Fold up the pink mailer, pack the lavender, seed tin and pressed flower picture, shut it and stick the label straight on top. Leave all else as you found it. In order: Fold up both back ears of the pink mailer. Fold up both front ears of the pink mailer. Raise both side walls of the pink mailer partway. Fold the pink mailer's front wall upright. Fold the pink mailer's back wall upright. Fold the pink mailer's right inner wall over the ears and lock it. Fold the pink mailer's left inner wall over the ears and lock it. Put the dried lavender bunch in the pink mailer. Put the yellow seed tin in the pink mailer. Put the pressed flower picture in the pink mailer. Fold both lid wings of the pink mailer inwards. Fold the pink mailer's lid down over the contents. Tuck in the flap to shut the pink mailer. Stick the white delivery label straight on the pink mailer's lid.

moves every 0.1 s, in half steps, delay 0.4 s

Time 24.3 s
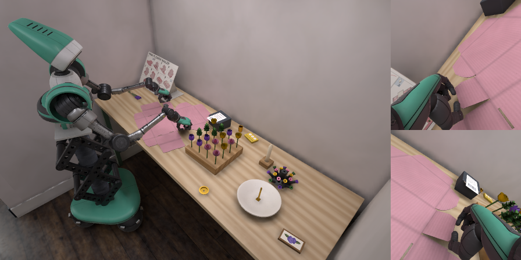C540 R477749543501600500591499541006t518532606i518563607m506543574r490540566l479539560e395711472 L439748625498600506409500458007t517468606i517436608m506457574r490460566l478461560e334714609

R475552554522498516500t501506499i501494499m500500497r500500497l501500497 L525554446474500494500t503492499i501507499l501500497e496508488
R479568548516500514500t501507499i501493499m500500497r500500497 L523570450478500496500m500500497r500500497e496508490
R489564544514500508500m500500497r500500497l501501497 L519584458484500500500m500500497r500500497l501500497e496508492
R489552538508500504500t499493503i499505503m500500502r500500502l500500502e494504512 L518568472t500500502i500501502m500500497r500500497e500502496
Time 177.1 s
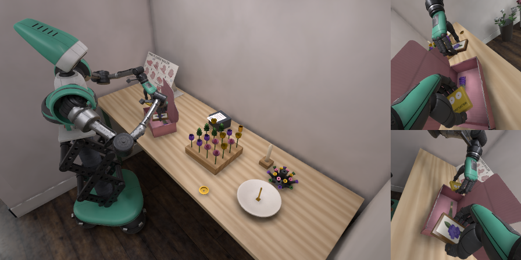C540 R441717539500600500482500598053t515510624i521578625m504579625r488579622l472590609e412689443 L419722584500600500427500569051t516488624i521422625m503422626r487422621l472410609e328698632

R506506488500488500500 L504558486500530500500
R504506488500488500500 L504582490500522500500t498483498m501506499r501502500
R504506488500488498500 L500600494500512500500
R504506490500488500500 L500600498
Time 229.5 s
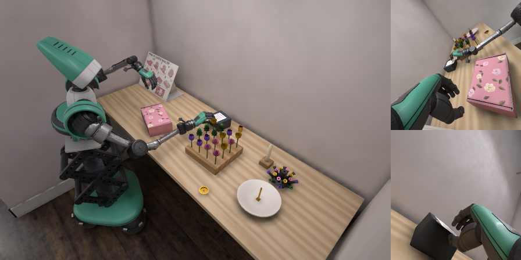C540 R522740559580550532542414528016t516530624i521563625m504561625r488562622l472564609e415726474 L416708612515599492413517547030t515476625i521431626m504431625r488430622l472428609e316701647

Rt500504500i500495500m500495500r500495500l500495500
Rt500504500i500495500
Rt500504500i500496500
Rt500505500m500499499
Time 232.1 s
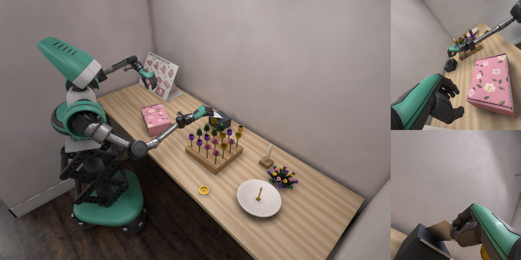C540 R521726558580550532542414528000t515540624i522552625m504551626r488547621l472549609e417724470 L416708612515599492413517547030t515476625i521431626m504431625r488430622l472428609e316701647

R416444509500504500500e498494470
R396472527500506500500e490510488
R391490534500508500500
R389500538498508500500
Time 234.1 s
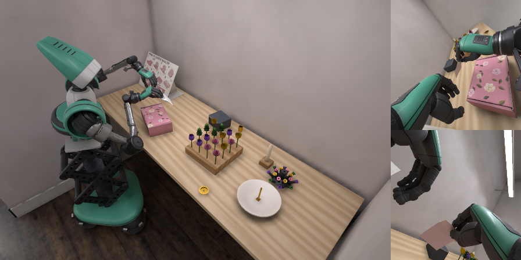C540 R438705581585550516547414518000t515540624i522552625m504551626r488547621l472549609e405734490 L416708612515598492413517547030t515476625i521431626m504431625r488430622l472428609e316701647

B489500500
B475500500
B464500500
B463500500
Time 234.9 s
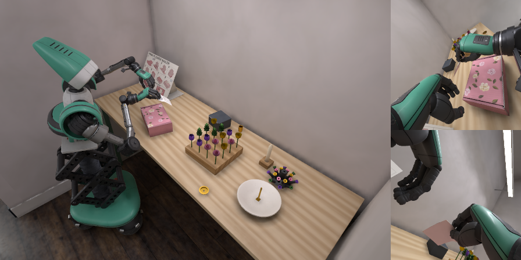C540 R432706578585550516547414519000t515540624i522552625m504551626r488547621l472549609e397734487 L409709609514599491413517547030t515476625i521431626m504431625r488430622l472428609e308701643

hold
hold
hold
hold
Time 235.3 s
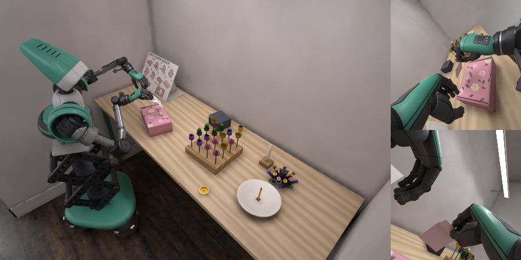C540 R424705575585550516547414518000t515540624i522552625m504551626r488547621l472549609e391734484 L401708606515598492413517547030t515476625i521431626m504431625r488430622l472428609e301701641

hold
hold
hold
R498516494498498498500m501495497 L532508492500506500500
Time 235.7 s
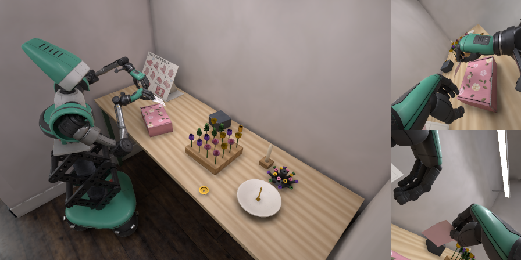C540 R424705575585549516547413518000t515540624i522552625m504551626r488547621l472549609e391734485 L402708606515598492413517547030t515476625i521431626m504431625r488430622l472428609e302701641

R500534492494498498500 L568518487502512502500
R504548490492498498500 L592524481502516502500
R504548490492498498500 L592522483502516502500
R500546488492496496500 L588522483502516502500
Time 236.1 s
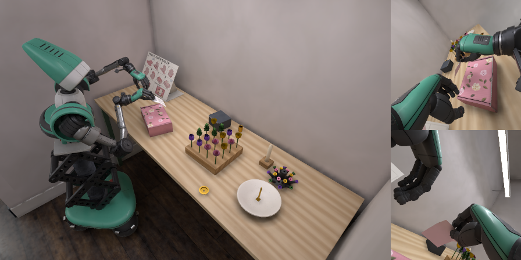C540 R425705576585550516547414519000t515540624i522552625m504551626r488547621l472549609e391734485 L402708606515599492413517547030t515476625i521431626m504431625r488430622l472428609e302701641

R498540490492496496500 L580520481504516502500
R500532492e502500480 L560518475506516500500
R500524496 L536514469508516498500
R500518500 L522512466510514498500
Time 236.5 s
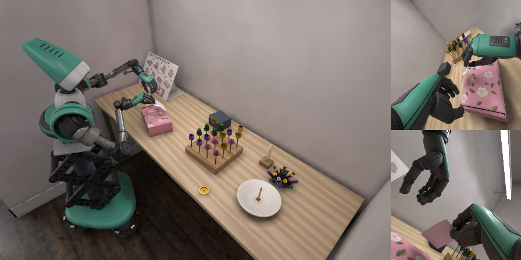C540 R425713574586549515545414523000t515540624i522552625m505550626r488547621l472549609e391736480 L418712603512599491418515555030t515476625i521431626m504431625r488430622l472428609e321707637

R498518500 L519512464510514498500
R496514498502500496500 L519512464510516498500
R494512498504500490500 L519514462508516500500
R492510498504500488500 L521512462508516500500
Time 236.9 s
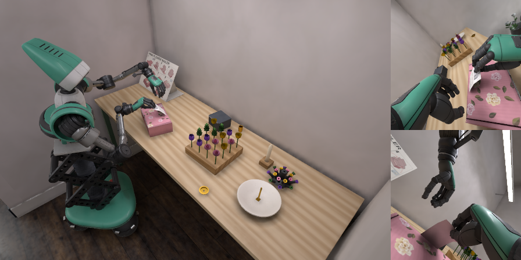C540 R425720572587548515543414527000t515540624i522552625m505550626r488547621l472549609e390736475 L431716598510599493425512565030t515476625i521431626m504431625r488430622l472428609e335707631

R492508496504500488500 L521514462510516498500
R494508496504500490500 L519514462510516498500
R494510496504500490500 L519512462510516500500
R494510498504500488500 L519512462508516500500
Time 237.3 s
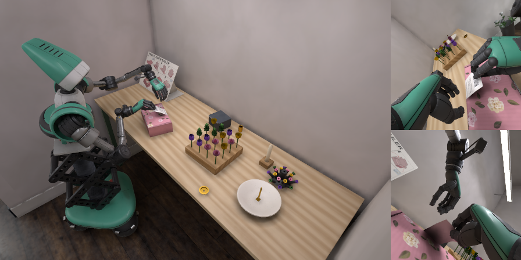C540 R424723572588545515540412526000t515540624i522552625m505550626r488547621l472549609e390737474 L434719590510599499433508574030t515476625i521431626m504431625r488430622l472428609e341707627

R494508498504500488500 L518512466508514498500
R496504498 L512508478506508498500
hold
hold
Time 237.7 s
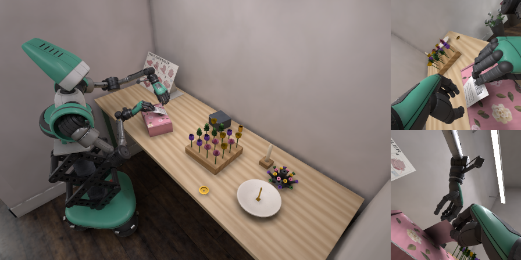C540 R423725572591538517533409523000t515540624i522552625m505550626r488547621l472549609e389738473 L438722583511599504442503581030t515476625i521431626m504431625r488430622l472428609e347707623

hold
hold
R496488500
R488480498
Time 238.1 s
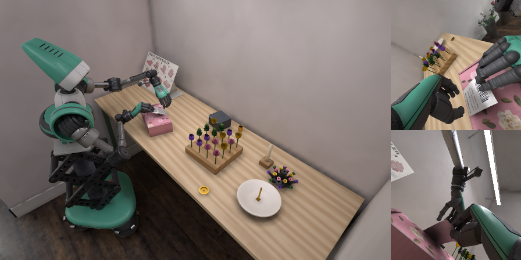C540 R422726571593532517528407522000t515540624i522552625m505550626r488547621l472549609e389738472 L441724578512599508447500585030t515476625i521430626m504431625r488430622l472428609e351706620

R480482496t502509497i499493497
R474494494e498502502
R478510496e498502500
R486518498
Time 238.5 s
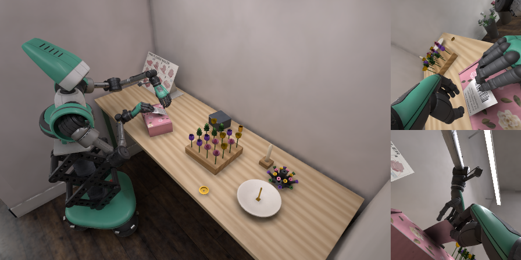C540 R422725571593532517529407522000t515540624i522552625m505550626r488547621l472549609e389738473 L441724578512599508447500585030t515476625i521431626m504431625r488430622l472428609e351706620

R494516498
hold
hold
hold
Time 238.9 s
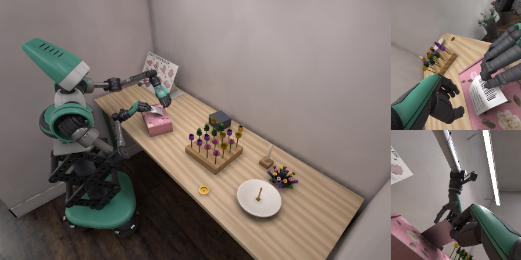C540 R418724570593532517529407522000t516540624i521551625m505550626r488547621l472549609e388738473 L441724578512599508447500585030t515476625i521431626m504431625r488430622l472428609e351706620

R502500500 L484530494
R504500502 L472556488
R504500502 L474556490
R502500502 L488530496
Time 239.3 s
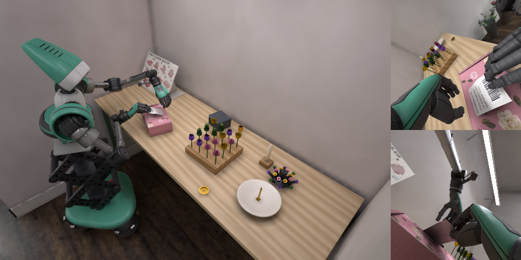C540 R417726570593532517528407522000t516540624i521551625m505550626r488547621l472549609e388739473 L441724578512599508447500585030t515476625i521431626m504431625r488430622l472428609e351706620

R502502500 L496520498
L498518498
L498518498
R500500500 L498518500
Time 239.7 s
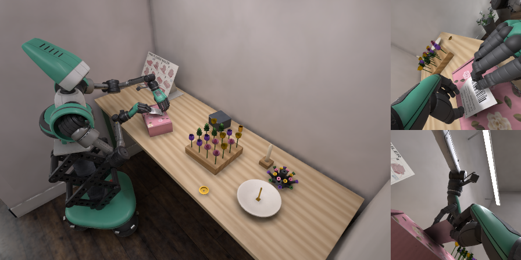C540 R417726571593532517529407522000t516540624i521551625m505550626r488547621l472549609e388739473 L437732577512599508447500585030t515476625i521430626m504431625r488430622l472428609e347711621

hold
Ri499495498 L498514502
Li501499500
hold
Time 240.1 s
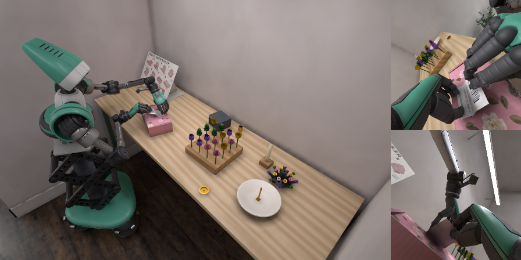C540 R418726571593533517529407522000t516540624i521551625m505550626r488547621l472549609e388739473 L437735576512599507447500585030t515476625i521431625m504431625r488430622l472428609e345713621

Rt501507498i500496499m500496498
Rt500503499i500499499m500499499 Li501499501
Rt500499500i500501500m500501500r500501500l500501500
R500498500t500499500i500502500m500502500r500502500l500502500 Lt500500499
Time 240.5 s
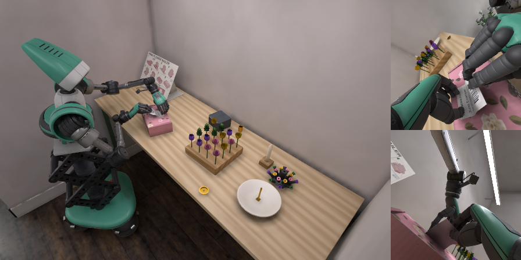C540 R418727571593533517529407522000t516539624i521551625m505550626r488547621l472549609e388739473 L436736576513599507447501585030t515476625i521431625m504431625r488430622l472428609e345713621

Rt500499500i500502500m500502500r500503500l500503500
Rt500498500i500503500m500503500r500503500l500503500
Rt500494500i500506500m500507500r500507500l500507500
Rt499488499i500511500m500513500r500513501l500515500 Lt500500501
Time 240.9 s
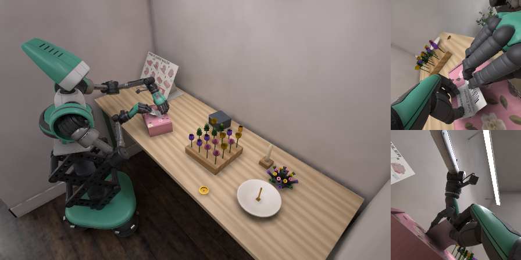C540 R418727571593532517529407522000t516538625i521551625m505551626r488547621l472549609e388739473 L437736576513599507447501585030t515476625i521431625m504431625r488430622l472428609e345713621

Rt499487499i500510500r500511500
Rt498489499r500510500
Rt498493500i500503501r500506500l500504500
Rt497496500
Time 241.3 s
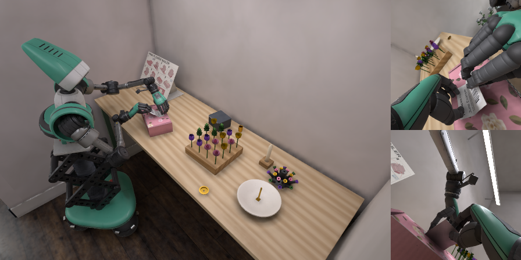C540 R418726571593532517528407522004t516535625i521555625m505554625r488551621l473553609e388739473 L436736576513599507447501585030t515476624i521431625m504431625r488430622l472428609e345713621

Rt497498500
Rt497500500
Rt497501501
Rt497502501
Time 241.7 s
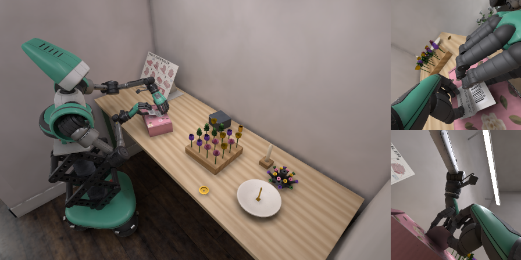C540 R418726571593532517528407522026t516524624i521564625m505565625r488563621l473566609e388739473 L436736576513599507447502585030t515476625i521431625m504431625r488430622l472428609e345713621

Rt497502501
Rt498503500 Lt499500500
hold
Rt499502500
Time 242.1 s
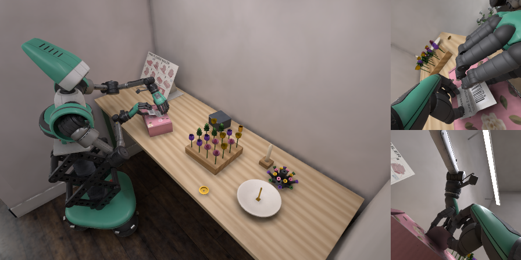C540 R418726571593532517528407522028t516522624i521565626m505566626r488566621l472568609e388739473 L436736576513599507447501585030t515476625i521431625m504431625r488430622l472428609e345713621

R502500502
hold
Lt499501500
Lt499501499
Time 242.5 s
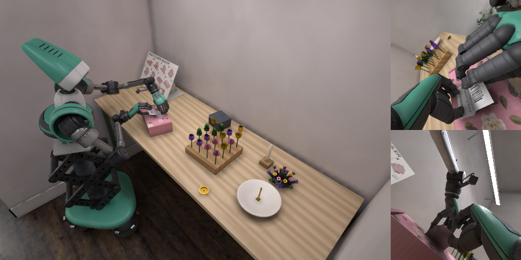C540 R418726571593532517528407522025t514526624i521565626m505566626r488566621l472568609e388739473 L436735576513599507447501585030t515475625i521431625m504431625r488430622l472428609e345713621

Rt501500500
R494500498t501494500i500505500m499505500r499506500l500506500 Li500498501
R484498492t501487499i500511500m499511500r499511500l500511500
R474496490t501479499i500516500m500515500r500516500l500514500 Lt501499501
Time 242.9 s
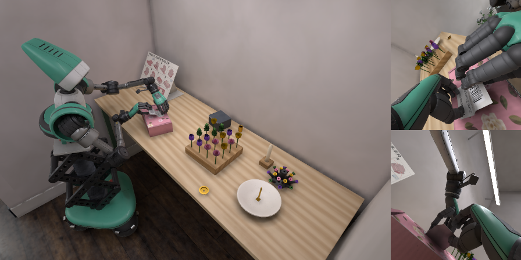C540 R418726571593532517528407522023t514527625i521565626m505566626r488566621l472568609e388739473 L436735576513599507447501585030t515476625i521431625m504431625r488430622l472428609e345713621

R470496488i500514500m500514500r500514500l500513500
R470496490t500493500
R472496488t500500501l500505500
R490494472
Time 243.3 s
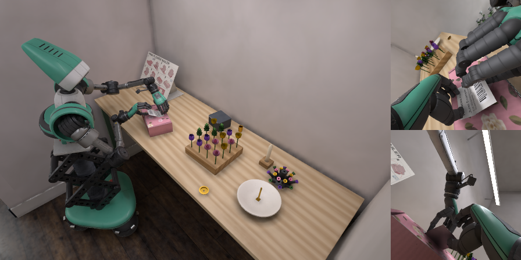C540 R416726570593532517528407522039t515519624i521572626m504573626r487573621l472576610e387739472 L436735576513599507447501585030t514476624i521431626m504431625r488430622l472428609e345713621

R523492442e521486442 Li501498500
R553488421t500501500e531472414 Li501498500
R567486415e531464402
R573488421e525460408
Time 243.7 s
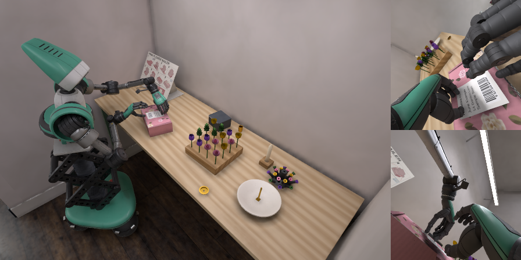C540 R410725567593532517529407522061t515508624i521584626m504584626r487584621l472587609e385740471 L436735576513599507447501585030t515475625i521431626m504431625r488430622l472428609e345713621

R581488433e523456418 Lt500501500
R589486441e519452428
R593484445e517450434
R595486445e513448440
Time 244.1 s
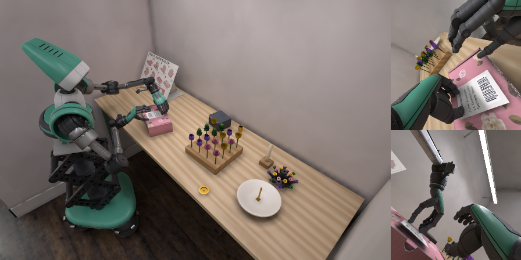C540 R420723551593533518529407522060t515509625i521584626m504584626r487585621l472587610e390736456 L436735576513599507447501585030t515475625i521431625m504431625r488430622l472428609e345713621

R595486447e509450444
R575488457e505460460 Lt500501500
R538494479502500500500e502480480
Li501498501
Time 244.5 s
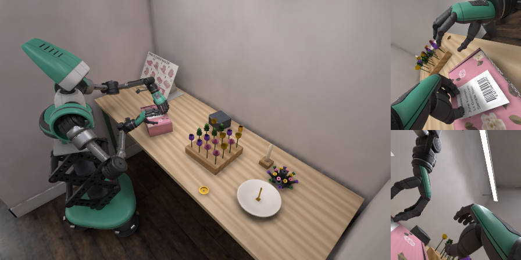C540 R438720539593532518528407522060t515509625i521584626m504584626r487585621l472587610e394726440 L436736576513599507447501585030t515476624i521431625m504431625r488430622l472428609e345713621

hold
hold
R500500500
L496510500500502504500
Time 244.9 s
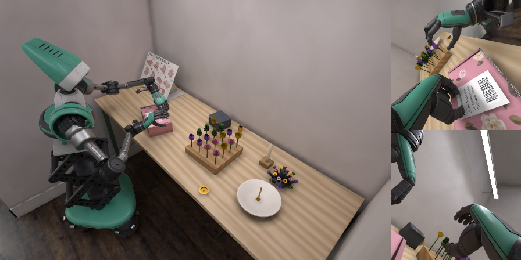C540 R450719532593532518528407521060t515509625i521584626m504584626r487585621l472587610e395718432 L436736576513599507447501585030t515476624i521431625m504431625r488430622l472428609e345713621

L486494496498502508500
L474478490494500514500
L462474485490500520500t500499500
L458486483488500524500i499501499
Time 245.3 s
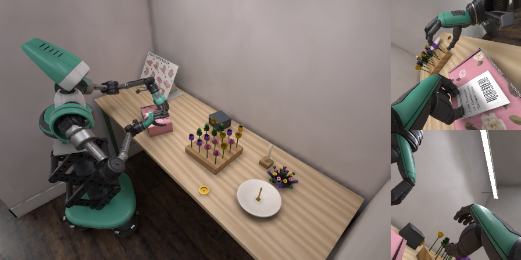C540 R450719532593532518528406521060t515509625i521584626m504584626r487585621l472587610e395718432 L436735576513599507447501585030t515476624i521431625m504431625r488430622l472428609e345713621

L470504488490500516500
L486516494
L496522500i500501500e492504504
L498522500
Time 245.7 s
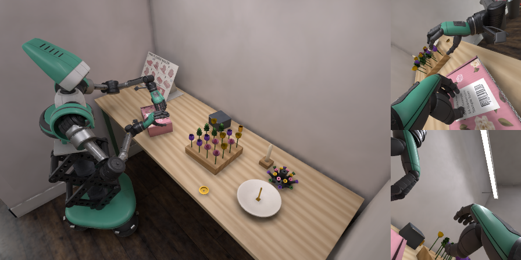C540 R450719532593532518528406521060t515509625i521584626m504584626r487585621l472587610e395718432 L430732574503600501447500585031t515476624i522429626m504431625r488430622l472428609e345712622

hold
L496502498
L484488494500500502500m500499501
L470474488
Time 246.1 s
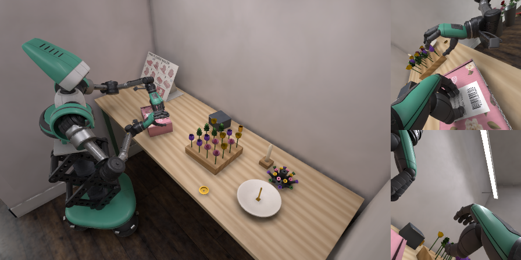C540 R450719532593532518528407521060t515509625i521584626m504584626r487585621l472587610e395718432 L427735573498600498447500585030t515475624i521430625m504431625r488430622l472428609e344714622

L454474481
L446488477
L460506483
L484516494
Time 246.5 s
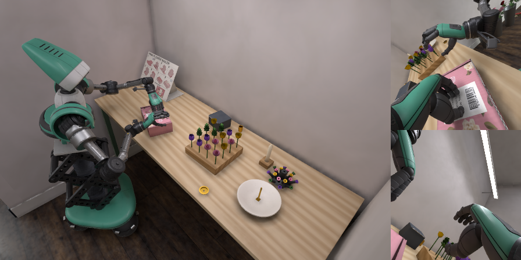C540 R450719532593532518529407521060t515509625i521584626m504584626r487585621l472587610e395718432 L425735572497600498447500585030t515475624i521431625m504431625r488430622l472428609e343714622

L496524498
L500522500
L498514500
hold
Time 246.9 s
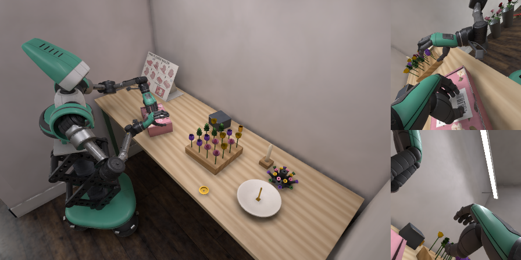C540 R450719532593532518528406521060t515509625i521584626m504584626r487585621l472587610e395718432 L417733569497600498447500585030t515475624i521431625m504430626r488430622l472428609e338715625

hold
L500504500
Rt500497500i500504500m500504500r500504500l500503499 L500498502t500503500i500497500m500497500r500497500l500497500
R502492496t500491500i500510500m500509500r500509500l500506498 L500468512500498500500t500509500i500491500m500490500r500492500l501492500
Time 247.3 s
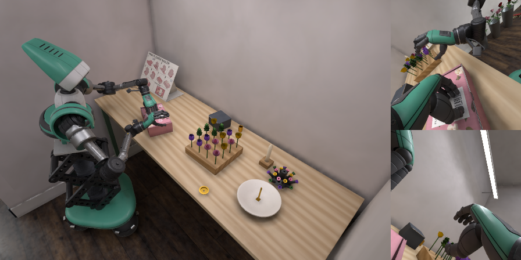C540 R450719532593532518528406521060t515509625i521584626m504584626r487585621l472587610e395718432 L416736569498600498447500585030t515475624i521431625m504431625r488430622l472428609e336716625

R502484492t500486500i500514500m500514500r500513500l500510496 L500434526498494498500t500514500i500486500m500484500r500487500l501489500
R502478488t500483499i500514500m500517500r500515500l500512495 L493428552496488494500t500517500i500483500m500483500r500485500l500485500
R502478488t500487498i500510499m500514499r500514500l500511495 L485446576496482492500t500518500i500483500m500483500r500483500l500486499
R504478490i500508498 L481462592494478492500t500519500i500485500m500484500r500482500l500486496
R504478490m500503500l500503498 L479466596492476492500t500518499i500486500m500483500r500483500l500487495
R504480488i500503499 L479468596492476492500t500512498i500490499m500488500
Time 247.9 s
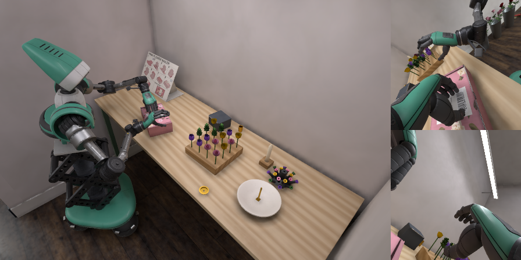C540 R450717531593532518528406521077t515501625i521593626m504593626r487593622l472593608e395717431 L417730571498600497446501584046t515483624i521423625m504422625r488423622l473421609e337714626

R504480488 L481468594494476490500i500492499r500493499
R504478488 L481468592494476490500l499494497
R504478488 L479468594494476492500t500501500r500498500e440474521
R504478488 L479468594494478492500e442472519
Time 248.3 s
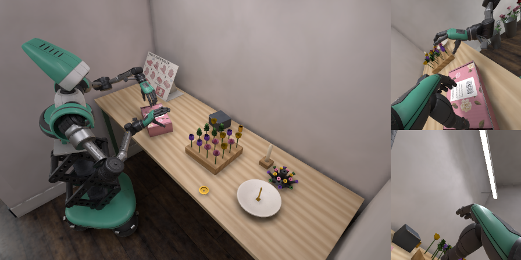C540 R451713529593532518529407521096t515488623i521605624m504606625r487607622l472604603e395715429 L414721588505600493434508575090t515506624i521402626m504400625r488400622l473405607e326711633

R504482490 L481470588494478492500
R502488494 L489480556
L496492522500494498500
L500498502
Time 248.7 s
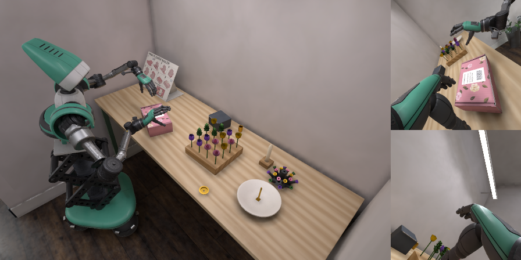C540 R452709527593532518528407521096t515488623i521606624m504606626r487607622l473601604e395712426 L410714607513599490423516562096t515512623i521395624m504394625r487394621l472397603e313707638

hold
hold
R500500500
hold
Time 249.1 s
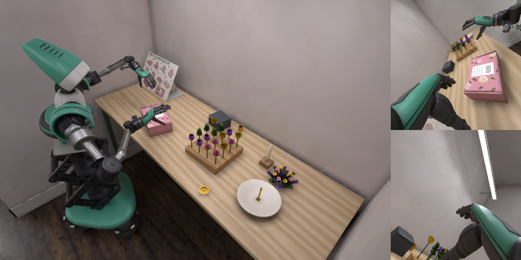C540 R452706525593532518528407521096t515488623i521606624m504606626r487607622l473601604e395711425 L408710619518598488418521554096t515512623i521394624m504394625r488393622l472395602e306703640

hold
hold
hold
hold
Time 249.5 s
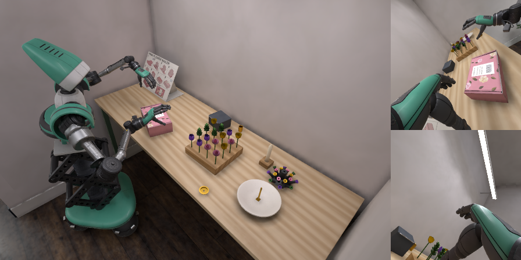C540 R452706525593532518528406521096t515488623i521606624m504606626r487607622l473601604e395711425 L408710619518598489418521554096t515512623i521394624m504394625r488393622l472395602e306703640

hold
hold
hold
hold
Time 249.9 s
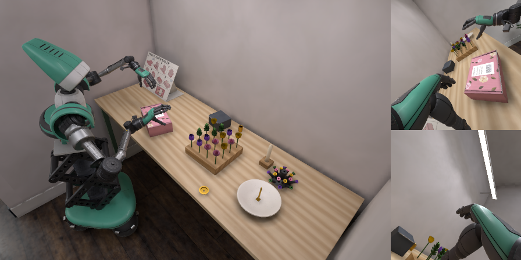C540 R452706525593532518528406521096t515488623i521606624m504606626r487607622l473602604e395711425 L408710619518598489418521554096t515512623i521394624m504394625r488393622l472395602e306703640

hold
